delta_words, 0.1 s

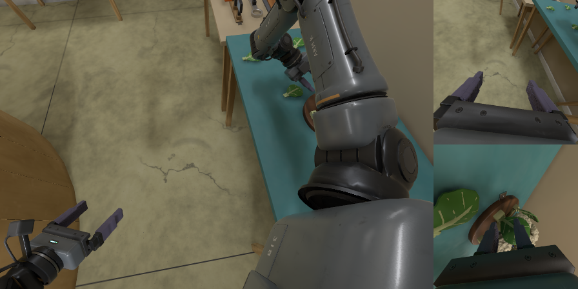R 386 539 507, 78 49 -40, 63 -60 49, 34. L -297 482 33, 19 66 73, 98 -7 -19, 94. Base. Camera 608, 0 91 41, 100 0 0

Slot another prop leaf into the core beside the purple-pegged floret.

R left 7 up 3 away 6 tipaway 0 open 40 L right 0 B500500500
